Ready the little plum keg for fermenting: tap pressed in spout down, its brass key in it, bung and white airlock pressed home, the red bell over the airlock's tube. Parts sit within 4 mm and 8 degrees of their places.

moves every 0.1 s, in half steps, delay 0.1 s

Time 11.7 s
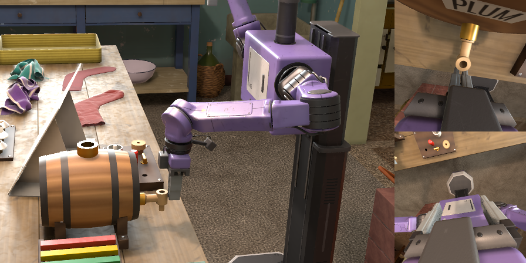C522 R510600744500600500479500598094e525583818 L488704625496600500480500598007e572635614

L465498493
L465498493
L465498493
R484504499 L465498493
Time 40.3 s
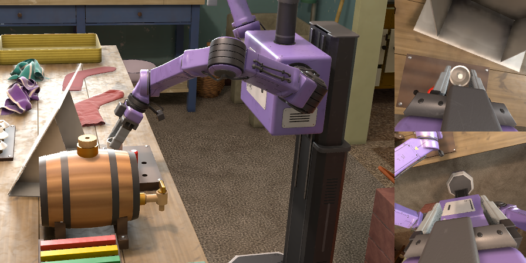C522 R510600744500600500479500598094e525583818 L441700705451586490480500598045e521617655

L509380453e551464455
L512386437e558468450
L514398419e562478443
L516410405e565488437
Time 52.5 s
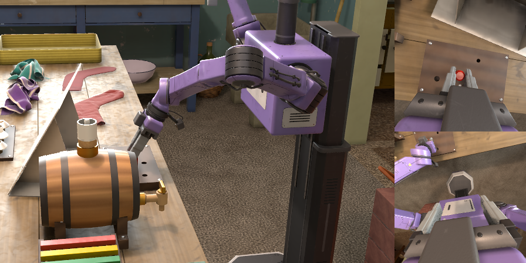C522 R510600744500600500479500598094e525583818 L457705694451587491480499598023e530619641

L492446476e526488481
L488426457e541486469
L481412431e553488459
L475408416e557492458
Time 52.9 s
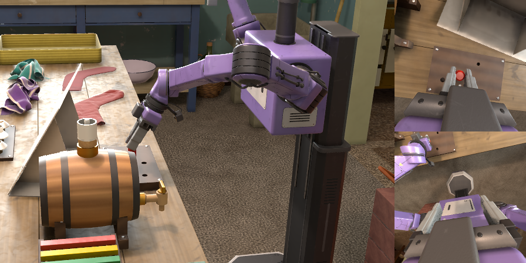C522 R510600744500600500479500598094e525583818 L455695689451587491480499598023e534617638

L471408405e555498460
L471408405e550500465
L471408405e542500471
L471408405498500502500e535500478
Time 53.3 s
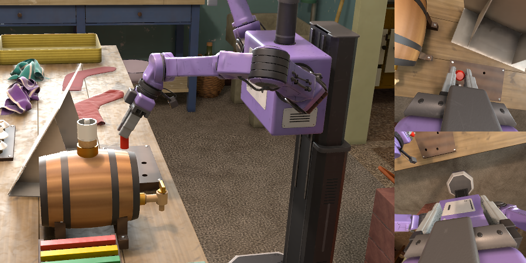C522 R510600744500600500479500598094e525583818 L451679673451587491480499598023e544616631

L471410405e528502483
L471410405e520500490
L472408403e513498494
L472408403e504494501
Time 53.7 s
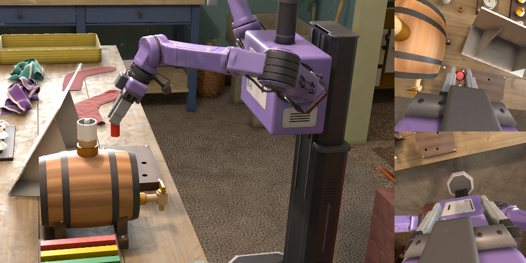C522 R510600744500600500479500598094e525583818 L446663656451587491480500598023e549616627

L471408405e497492506
L471408405e488490512
L471410405e481490517
L469410405e471488525
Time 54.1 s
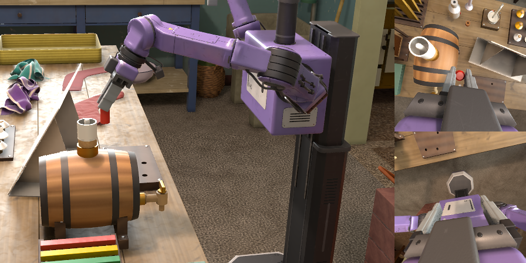C522 R510600744500600500479500598094e525583818 L441647639451587491480500598023e550615628

L470414403e461488531
L471422405e454492536
L474450414
L479482429
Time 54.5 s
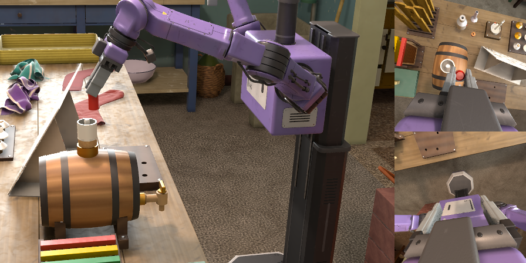C522 R510600744500600500479500598094e525583818 L437632622451587491481499598023e543613633

L485512452
L491524474
L498522491500498500500
L500512498
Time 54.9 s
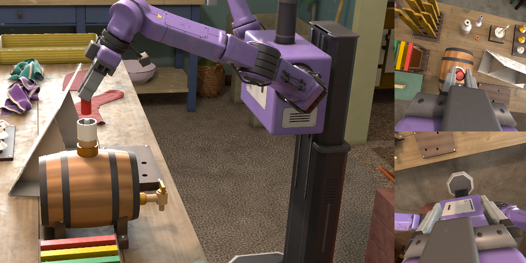C522 R510600744500600500479500598094e525583818 L434634614451587490480500598023e539615635

hold
hold
L502506500
L502516500
L502524500
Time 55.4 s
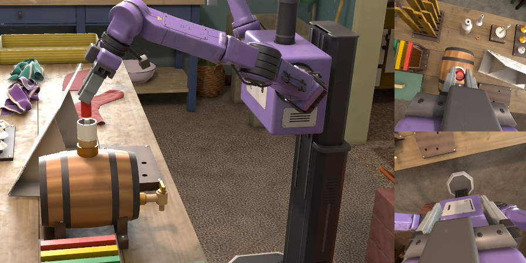C522 R510600744500600500479500598094e525583818 L434634614451587490480500598023e539615635

L502530500
L500534500
L500538500
L500538502
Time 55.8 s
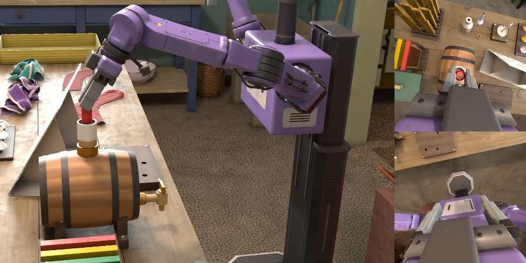C522 R510600744500600500479500598094e525583818 L435639614451587490480500598023e541616632

L502532500
L502520500
hold
hold
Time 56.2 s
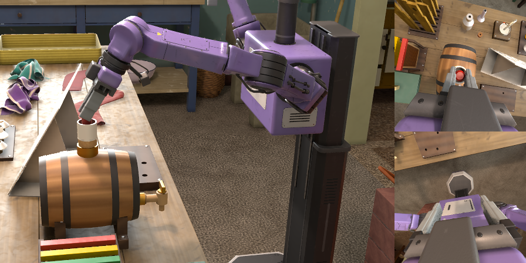C522 R510600744500600500479500598094e525583818 L435645614451587490480500598023e542618630

hold
hold
L500502500500500500517
hold
hold
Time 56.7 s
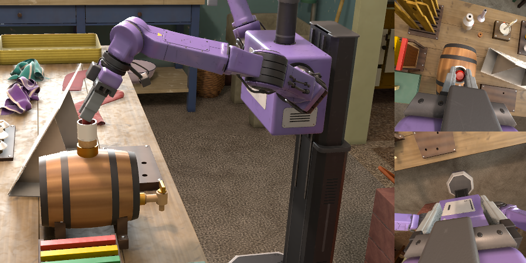C522 R510600744500600500479500598094e525583818 L435645614451587490480500598023e542618630

hold
L500492502
L500482502
L507464503500500500540
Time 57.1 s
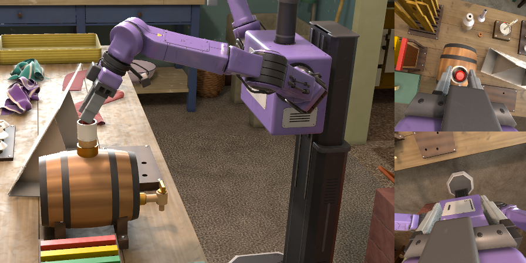C522 R510600744500600500479500598094e525583818 L435645614451587490480500598040e542618630

L518446503500500500540e507488503
L543442508500500500524
L573456514
L597476517
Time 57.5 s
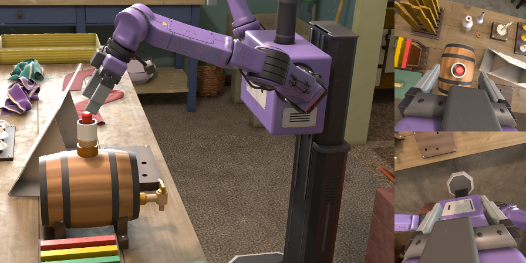C522 R510600744500600500479500598094e525583818 L439637615451587490480500598094e544616631

L604488518
L593496516
L566498515e554518472
L539502510500500498500
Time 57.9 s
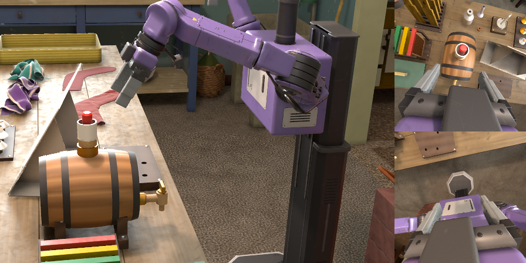C522 R510600744500600500479500598094e525583818 L456634618450586490479500598094e560616623

hold
hold
hold
hold
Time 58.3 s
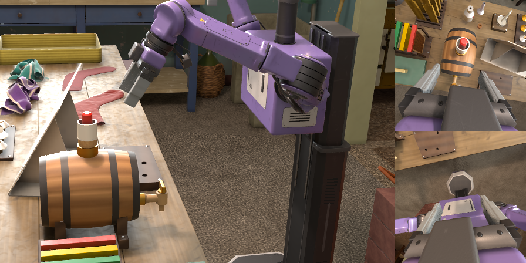C522 R510600744500600500479500598094e525583818 L459634619451587490479500598094e564618621

hold
hold
hold
hold
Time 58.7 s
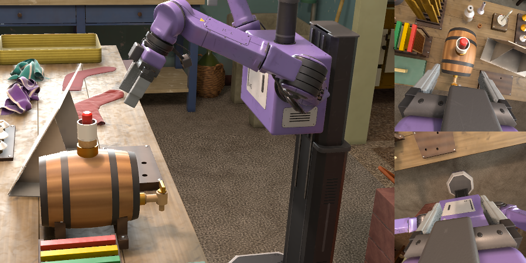C522 R510600744500600500479500598094e525583818 L459634619451587490479500598094e564618621

hold
hold
hold
hold
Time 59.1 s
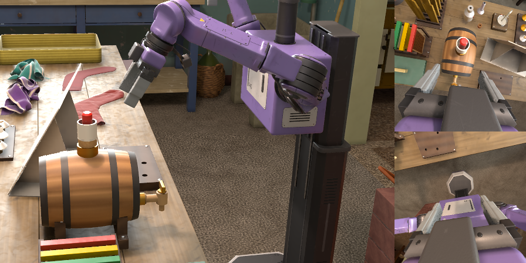C522 R510600744500600500479500598094e525583818 L459634619451587490479500598094e564618621

done
